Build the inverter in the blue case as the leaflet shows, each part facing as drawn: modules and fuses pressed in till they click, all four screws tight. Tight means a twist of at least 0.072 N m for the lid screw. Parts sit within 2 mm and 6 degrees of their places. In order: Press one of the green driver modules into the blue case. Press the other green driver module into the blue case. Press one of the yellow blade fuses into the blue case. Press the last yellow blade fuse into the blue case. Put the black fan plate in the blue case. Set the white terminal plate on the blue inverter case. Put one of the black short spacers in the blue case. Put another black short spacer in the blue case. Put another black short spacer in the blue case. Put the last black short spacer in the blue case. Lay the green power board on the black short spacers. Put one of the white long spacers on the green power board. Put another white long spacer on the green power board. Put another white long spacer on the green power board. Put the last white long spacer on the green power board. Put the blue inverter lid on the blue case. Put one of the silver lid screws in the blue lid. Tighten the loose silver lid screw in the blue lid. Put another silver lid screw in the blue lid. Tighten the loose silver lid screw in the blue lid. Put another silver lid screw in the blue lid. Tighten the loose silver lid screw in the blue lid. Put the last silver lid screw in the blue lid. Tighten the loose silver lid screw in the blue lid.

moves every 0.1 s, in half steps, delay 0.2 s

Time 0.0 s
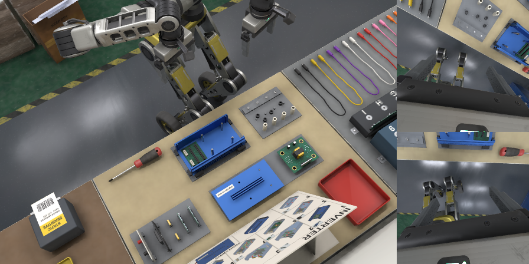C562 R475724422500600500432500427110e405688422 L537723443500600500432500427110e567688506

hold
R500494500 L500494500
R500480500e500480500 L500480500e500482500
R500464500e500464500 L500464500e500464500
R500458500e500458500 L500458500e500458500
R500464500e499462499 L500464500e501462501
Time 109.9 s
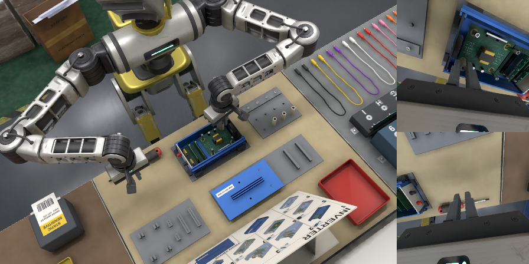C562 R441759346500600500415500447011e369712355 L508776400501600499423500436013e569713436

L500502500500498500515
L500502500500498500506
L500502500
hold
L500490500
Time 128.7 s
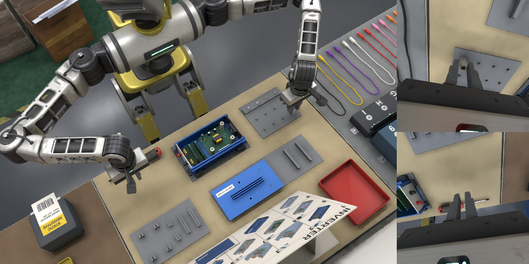C562 R441759346500600500415500447011e369712355 L570780416500600500415500447019e578713486

L500500500500500500481
hold
hold
hold
L500488500
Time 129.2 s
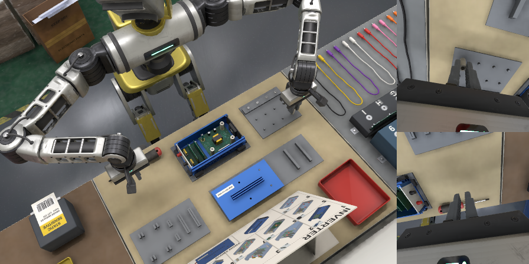C562 R441759346500600500415500447011e369712355 L570780415500600500415500447013e578713486

L500468500
L496446498
L493432498
L469438490
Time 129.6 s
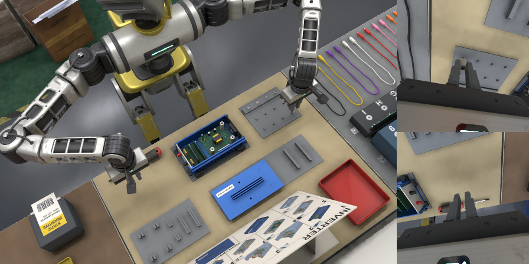C562 R441759346500600500415500447011e369712355 L570775416500600500415500447013e578713487

L433462477
L408484467e506484441
L400496466
L397498466
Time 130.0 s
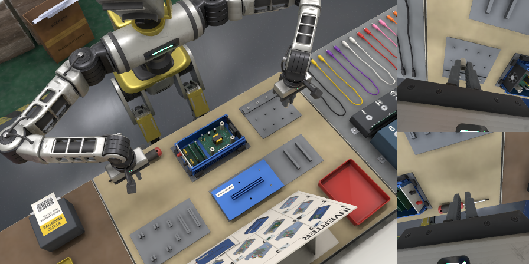C562 R441759346500600500415500447011e369712355 L563764413501600500415500447013e578710483

L396500465
L396500465
L396502465e481486401
L396502465e473486398
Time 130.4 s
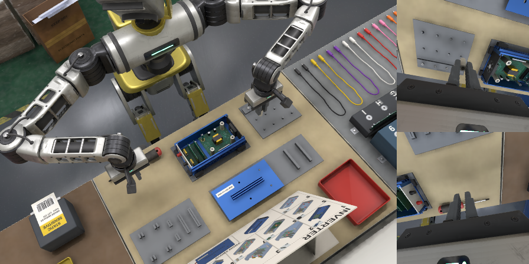C562 R441759346500600500415500447011e369712355 L537764404501600500415501447013e578707466

L397500464e464492398
L397500464e457492401
L398500465e446490404
L405500470
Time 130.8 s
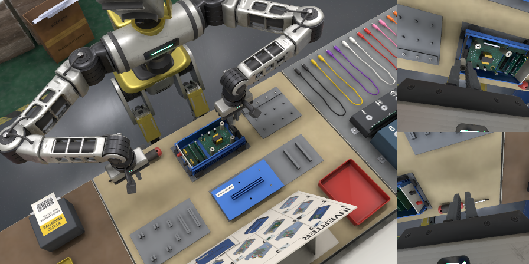C562 R441759346500600500415500447011e369712355 L514764397501600500415501447013e572705443

L416500473
L437502478
L461508487
L482510495
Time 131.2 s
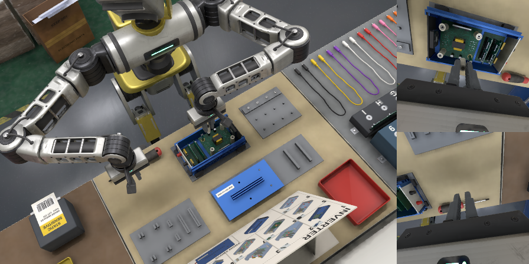C562 R441759346500600500415500447011e369712355 L495764390501600500415501447013e560704424

L496506498
hold
hold
L500500500
L500502500
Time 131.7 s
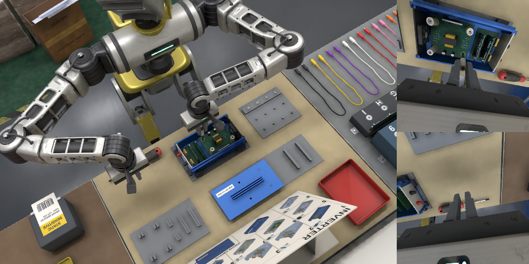C562 R441759346500600500415500447011e369712355 L491765389501600500415500447013e556704420

L500504500
L500506500
L499508499
L500510500
L500510500
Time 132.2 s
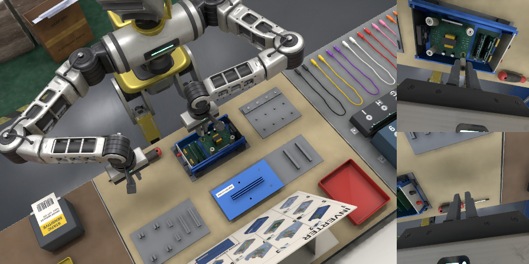C562 R441759346500600500415500447011e369712355 L491766389501600500415500447013e556705420

L500506500
hold
hold
L500516500
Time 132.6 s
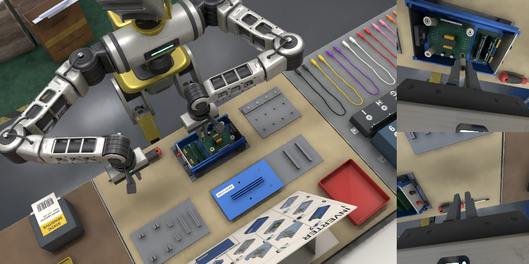C562 R441759346500600500415500447011e369712355 L491768389501600500415500447013e556706420

L500530500
L500532500
L500526500499500501500
L500520500
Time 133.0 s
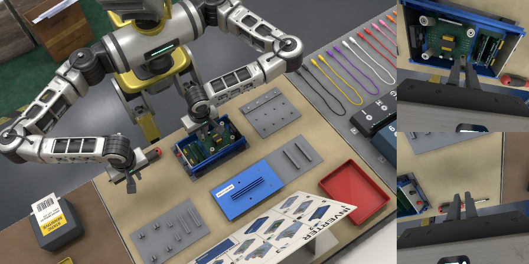C562 R441759346500600500415500447011e369712355 L491772389501600500415501447013e555708419

L500514500
hold
hold
L500504500500500500515
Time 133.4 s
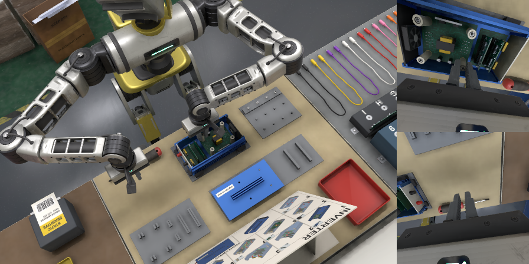C562 R441759346500600500415500447011e369712355 L491776389500600499415500447013e556710419

L500504500500500500506
L500502500
hold
L500496500
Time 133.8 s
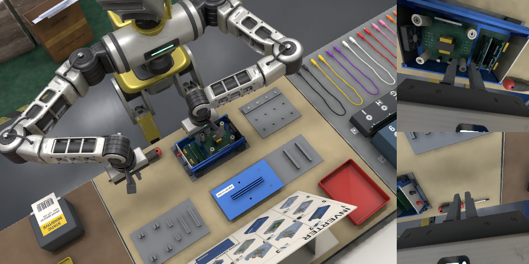C562 R441759346500600500415500447011e369712355 L491776389500600499415500447026e556711419

L501476499500498500500
L506458495500494500500
L515462481500482500500
L524478470500470500517
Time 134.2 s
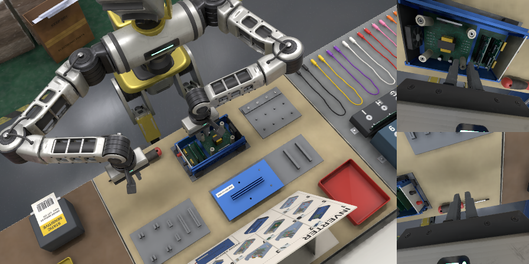C562 R441759346500600500415500447011e369712355 L491773389500600499416500446019e556709419

L529490463500464500500
L530498462500462500500
L532502463500462500500
L530502465500462500500
